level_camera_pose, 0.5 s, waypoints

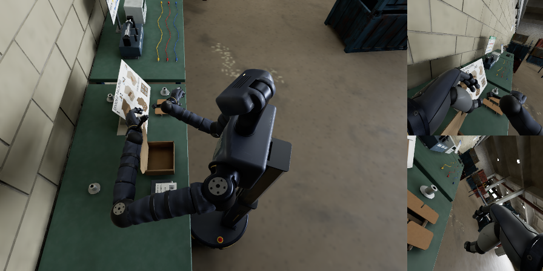R -77 1122 965, 40 83 39, -2 -42 91, 63, tips 15 8 124, 24 85 125, 6 86 125, -10 40 66, -22 39 60. L -243 929 684, 38 60 71, 80 18 -58, 22, tips 15 -28 125, 24 -66 126, 6 -65 125, -10 -40 66, -22 -39 59. Base. Camera 1284, 6 85 52, 100 -7 0
R481781491540583539498458591063t500500500i500500500m500500500r500500500l500500500 L439732421538560571580518442022t500500500i500500500m500500500r500500500l500500500 B500500500

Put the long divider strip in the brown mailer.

R461806493500600501495499600063i500501500r499500501 Li500500499l500500501
